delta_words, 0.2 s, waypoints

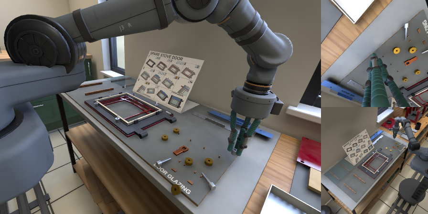R 269 323 404, 1 100 0, -70 1 -71, 16. Base. Camera 385, 3 43 90, 100 -7 0

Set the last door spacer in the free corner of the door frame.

R right 46 up 34 away 26 tipaway 0 close 16 B500501500
